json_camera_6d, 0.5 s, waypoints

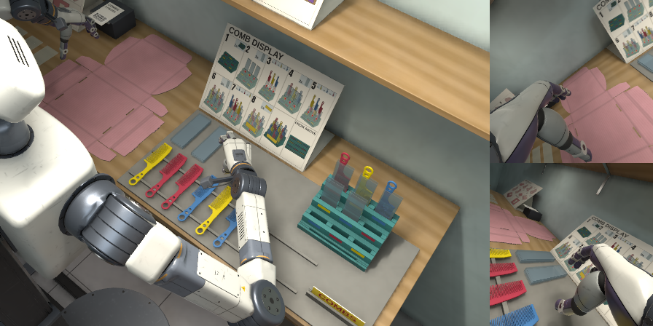R -57 -21 1442, -25 10 96, -4 -100 9, 68, tips 15 5 125, 23 89 126, 7 88 126, -10 40 66, -21 39 59. L -467 -335 1421, -4 58 81, -61 63 -49, 96, tips 15 12 123, 21 -106 124, 4 -106 125, -13 -107 122, -28 -104 102. Camera 1272, 4 -58 -81
{"right": {"position": [-0.057, -0.021, 1.442], "rotation": [-0.968, 0.012, -0.250, -0.036, -0.995, 0.090], "gripper": 0.068, "thumb": [0.015, 0.005, 0.125], "index": [0.023, 0.089, 0.126], "middle": [0.007, 0.088, 0.126], "ring": [-0.010, 0.040, 0.066], "little": [-0.021, 0.039, 0.059]}, "left": {"position": [-0.467, -0.335, 1.421], "rotation": [0.792, 0.515, -0.327, -0.609, 0.628, -0.485], "gripper": 0.096, "thumb": [0.015, 0.012, 0.123], "index": [0.021, -0.106, 0.124], "middle": [0.004, -0.106, 0.125], "ring": [-0.013, -0.107, 0.122], "little": [-0.028, -0.104, 0.102]}}

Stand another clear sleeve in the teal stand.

{"right": {"position": [-0.119, -0.060, 1.526], "rotation": [-0.744, 0.515, -0.425, -0.654, -0.689, 0.310], "gripper": 0.068, "thumb": [0.015, 0.005, 0.124], "index": [0.024, 0.089, 0.126], "middle": [0.007, 0.088, 0.126], "ring": [-0.010, 0.040, 0.065], "little": [-0.021, 0.039, 0.059]}, "left": {"position": [-0.467, -0.335, 1.422], "rotation": [0.792, 0.515, -0.328, -0.609, 0.628, -0.485], "gripper": 0.096, "thumb": [0.015, 0.012, 0.123], "index": [0.021, -0.106, 0.124], "middle": [0.004, -0.106, 0.125], "ring": [-0.013, -0.107, 0.122], "little": [-0.028, -0.104, 0.102]}}
